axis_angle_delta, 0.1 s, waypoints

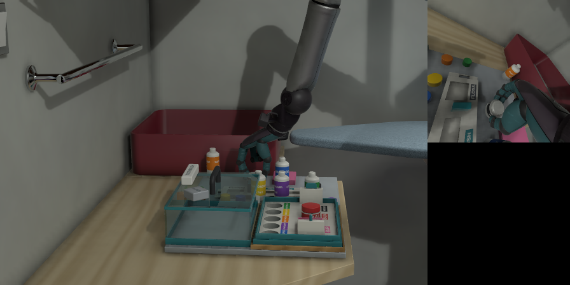R 609 -66 43, 0 0 -100, 98 -20 0, 33, tips 15 22 124, 24 70 125, 6 70 125, -10 40 63, -21 39 57. Base. Camera -86 1557 541, 44 -87 -23, -90 -44 -2

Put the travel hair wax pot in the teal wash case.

position: 0.0 0.1 0.5; rotation: 0.72 0.18 -0.67 0.7; gripper: 1.9; thumb: 0.1 1.6 -0.4; index: -0.1 -0.9 -0.2; middle: 0.0 -0.9 -0.3; ring: 0.0 0.0 -0.1; little: 0.1 0.1 -0.2
base: 0.0 0.1 0.0
